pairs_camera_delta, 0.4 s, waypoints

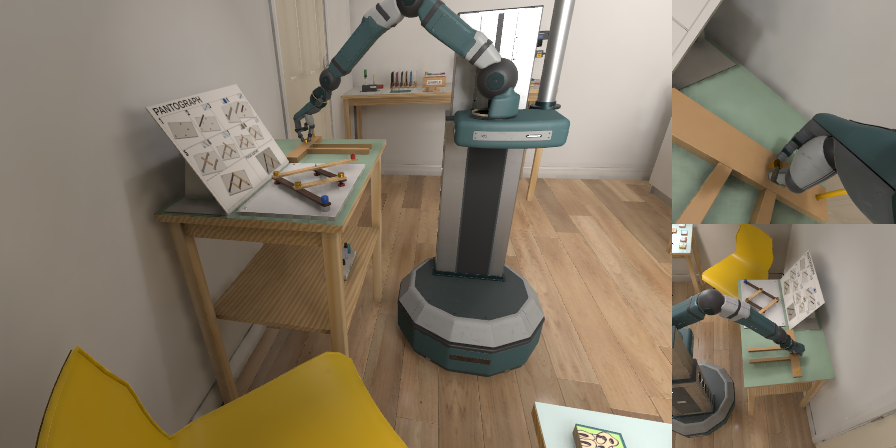R -117 -331 1392, 7 89 45, -92 -13 38, 3, tips 15 33 124, 16 60 125, 7 44 68. Base. Camera 1174, -7 -89 -46

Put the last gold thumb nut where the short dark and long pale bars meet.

position x=+6 y=-9 z=-65 rotation rx=-0.2 ry=-3.9 rz=-1.9 grip=-3 thumb thumb_x=+1 thumb_y=+12 thumb_z=-3 index index_x=+1 index_y=-12 index_z=-3 middle middle_x=+0 middle_y=+0 middle_z=-4 | base forward=+0 left=+0 turn_left=+0.0
